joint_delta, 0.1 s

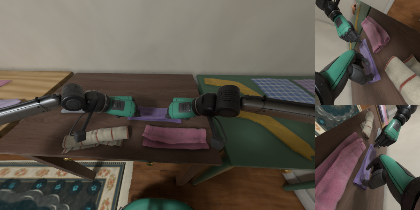R joints 99 59 -95 129 66 -41 -18, 474 -56 828, 46 -2 -89, 5 100 1, 19, tips 15 23 125, 15 71 125, 6 44 74, -10 40 66, -21 39 59. L joints 85 74 -80 130 83 -41 -43, 475 136 829, 47 0 -88, -3 100 -2, 19, tips 15 -23 124, 15 -71 126, 6 -43 74, -10 -40 66, -21 -39 59. Torso joints 152. Base. Head 3 32. Camera 196 5 1191, 69 4 -72, 5 -100 -1

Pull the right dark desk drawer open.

R512492509481591480468499t500499499i499500500m500500500l500500499 L517489503482565460490500t500500500i500501500m500500500r500500499l499500500 B500500500
